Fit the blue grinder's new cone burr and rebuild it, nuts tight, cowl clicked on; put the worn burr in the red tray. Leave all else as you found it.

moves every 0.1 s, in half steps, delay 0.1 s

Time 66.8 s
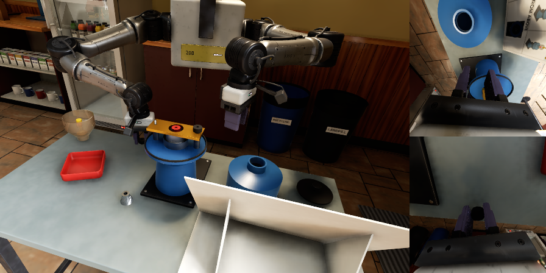C533 R450631433500600501400500495024e381563470 L523578390500600500431500428032e589535437

R500530500 L445478495500602500500e451492489
R500512500 L438476496500600500500e443488490
R500506500 L431482494500590500500e438494491
L430488496500578500500e433496491
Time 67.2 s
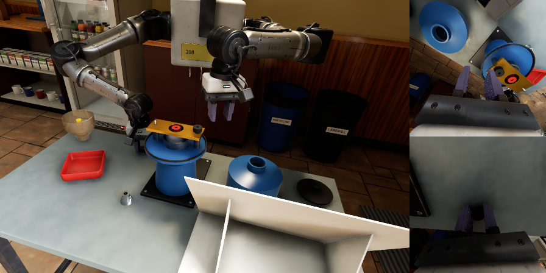C533 R450637433500600500400500496024e381566470 L511573389500600500400500495032e576533435

L446506496500556500500e449500496
L469516498499534502500e470504496
L487516499500518500500e488508500
L496510500498510499500e494506499
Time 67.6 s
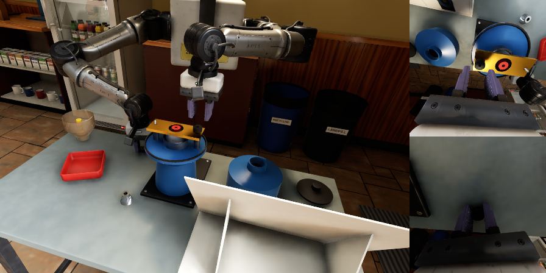C533 R450637433500600500400500496024e381566470 L501575389500600500405500531032e568534434

hold
hold
hold
hold
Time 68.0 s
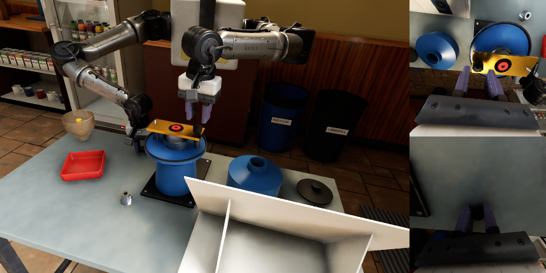C533 R450637433500600500400500496024e381566470 L501575388501600500406501534032e568534434

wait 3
R500502500500500500510 L500518500
R500502500500500500508 L500536500
L502542501502500501500
L502534501
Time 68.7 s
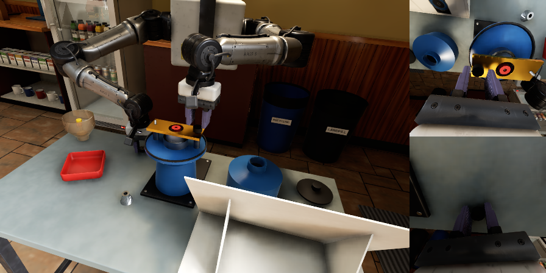C533 R450637433500600500400500496034e381566470 L501581389500600500406500534032e569538434

L500522500
L500514500
hold
hold
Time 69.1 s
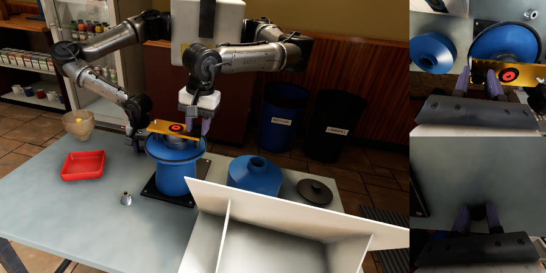C533 R450637433500600500400500496032e381566470 L501585389500600500406500534032e569540434

L500500500500500500482
hold
hold
hold
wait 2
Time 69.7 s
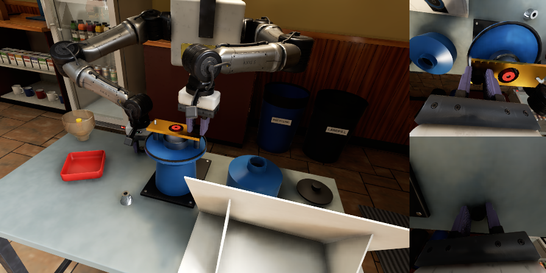C533 R450637433500600500400500496032e381566470 L501585389500600500406500534025e569540434

hold
hold
L501500498500474500500
L501500498500446500500
L501500498500420500500e498496499
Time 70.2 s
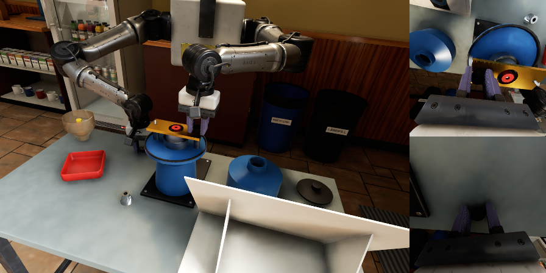C533 R450637433500600500400500496032e381566470 L501585389500600500401500515025e569540434

L501500498500404500500
L501498498500396500500
L501498498500396500500
L501498498500396500500e500494500
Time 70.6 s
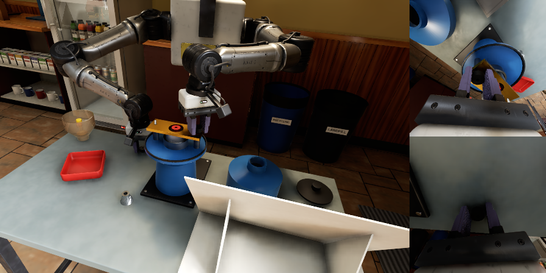C533 R450637433500600500400500496032e381566470 L501585389500600500417500445025e569540434

L501498498500396500500
L501498498500396500500
L501498498500396500500e502498501
L501498498500396500500
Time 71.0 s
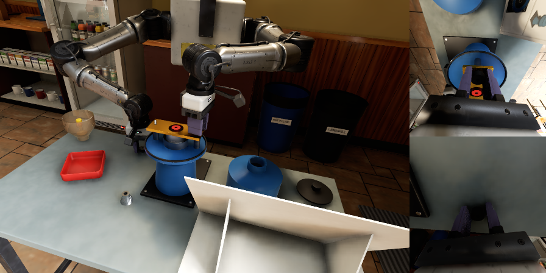C533 R450637433500600500400500496032e381566470 L501585389500600500479500402025e569539434

L501498498500396500500
L501498498500396500500e502496501
L501498498500396500500
L501498498500396500500
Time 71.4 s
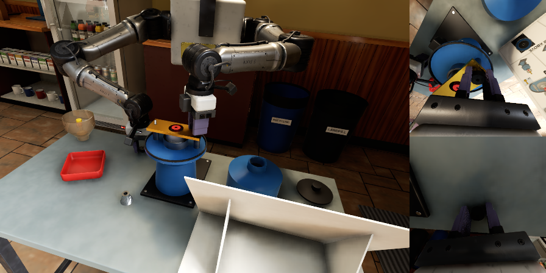C533 R450637433500600500400500496032e381565470 L501585389500600500554500416025e569539434

L501498498500396500500e499494502
L501498498500396500500
L501498498500396500500
L501498498500396500500
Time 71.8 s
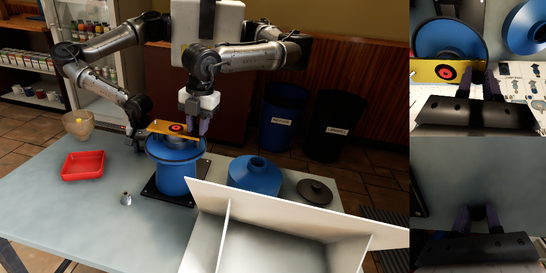C533 R450637433500600500400500495032e381567470 L501585389500600500597500478025e569539434

L501498498500396500500e500492500
L501498498500396500500
L501498498500394500500
L501498498500396500500
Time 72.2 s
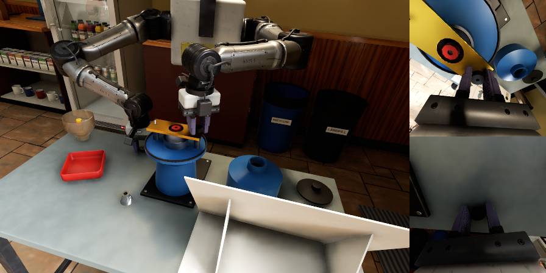C533 R450637433500600500400500496032e381566470 L501585389500600500585500553025e568538434

L501498498499396502500e500492500
Re500500500 L501498498499396502500
L501498498500398500510e502496501
L501498498500414500507
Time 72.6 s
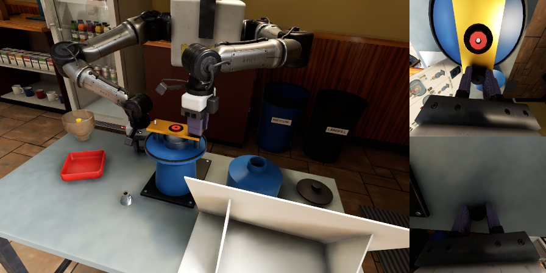C533 R450637433500600500400500496032e381566470 L501585389500600500524499597025e568537434

L501498498499434502500
L501498498499462502500
L501498498500486500500
L499500502
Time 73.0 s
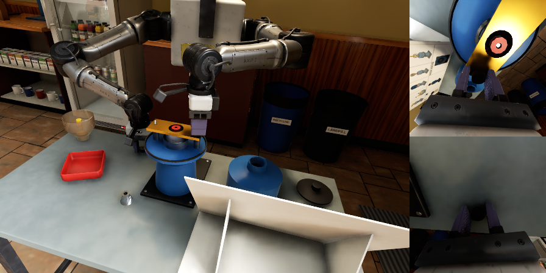C533 R450637433500600500400500495032e381566470 L501584388500600500492500600032e569537434

hold
hold
hold
L501500498500528500500
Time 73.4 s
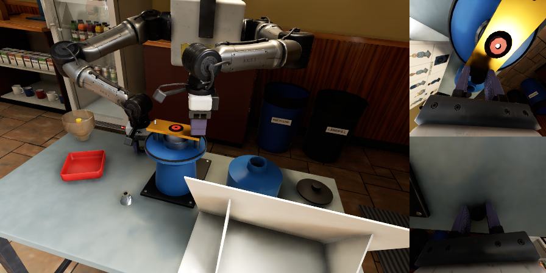C533 R450637433500600500400500496032e381566470 L501585389500600500493500600032e569537434

L500500500500558500500
L500500500500584500500e500498500
L500500500500602500500
L500500500500610500500
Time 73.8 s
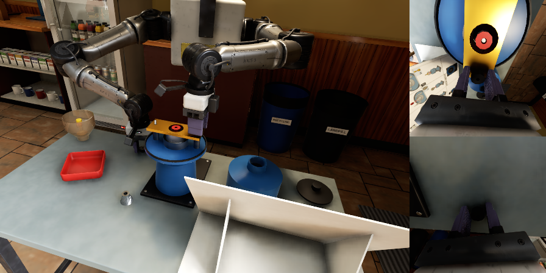C533 R450637433500600500400500496032e381566470 L501584388500600500549500587032e569537434

L500502500500612500500
L500500500500612500500e502500501
L500500500500612500500
L500500500500612500500
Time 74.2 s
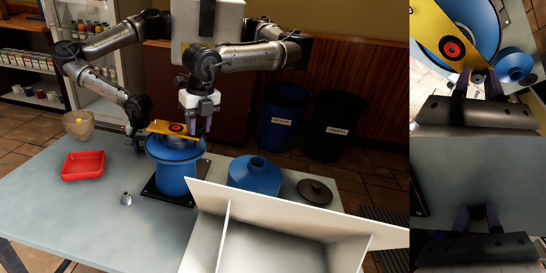C533 R450637433500600500400500496032e381565470 L501584389500600500597500523032e569538434

L500500500500612500500e502502501
L500500500500612500500
L500500500500612500500e502498501
L500500500500612500500
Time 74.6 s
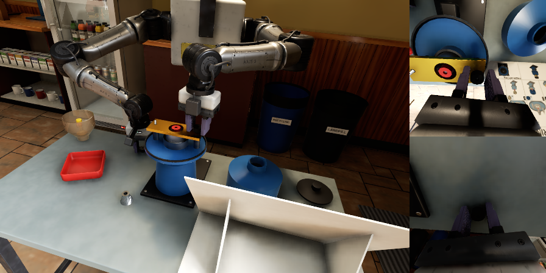C533 R450637433500600500400500496032e381566470 L501585389500600500582500443032e569539434

L500500500500612500500
Re498502499 L500502500500612500500e500500500
L500500500500610500500
L500498500500610500500
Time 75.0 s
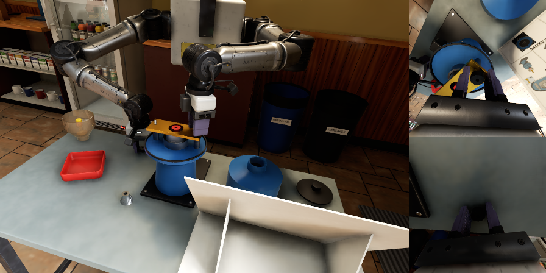C533 R450637433500600500400500495032e381566469 L501585389500600500513500401032e569539434

L498498499500612500500e502500501
Re499502502 L500500500500612500500
L500500500500612500500e503500502
L502504501500612500500
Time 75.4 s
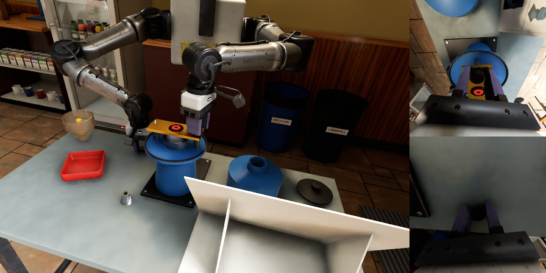C533 R450638433500600500400500495032e381566470 L501585389500600501436500424032e569540434

L500496500499612502500
L500502500500612500500e502500501
L500500500500610500500
L500500500500612500500
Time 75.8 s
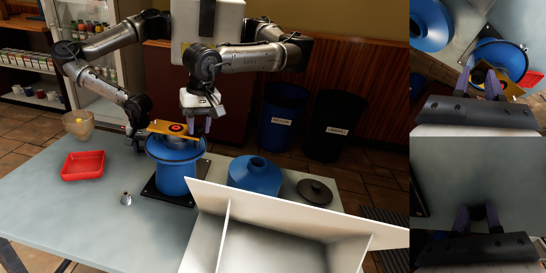C533 R450637433500600500400500495032e381566470 L501585389500600500400500496032e569540434

Re500502500 L500500500500610500483e500498500
L500500500500592500500
L500500500500572500500
L500500500500540500500
